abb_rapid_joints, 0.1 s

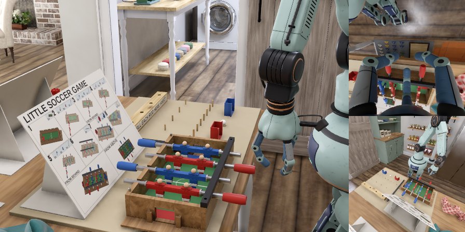R joints -56 22 131 -12 34 9, 188 265 162, -5 -16 -99, 53 83 -16, 40, tips 0 -28 146, 24 14 146, -24 14 146. Torso joints 315. Base. Camera 190 1185 661, 25 -89 -39, -97 -26 -2
MoveAbsJ [-55.8,22.0,130.6,-11.8,34.5,8.8], vmax, fine, tool0;
g_MoveTo 40.3;
Set_thumb [0.0,-28.3,146.3];
Set_index [24.5,14.1,146.5];
Set_middle [-24.2,14.0,146.4];
Set_torso [315.0];
Set_base [0.0,0.0,0.0];

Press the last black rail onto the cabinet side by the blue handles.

g_MoveTo 40.0;
Set_thumb [0.0,-28.1,146.3];
Set_index [24.8,14.7,146.5];
Set_middle [-24.2,14.0,147.1];
Set_base [0.1,0.0,0.0];
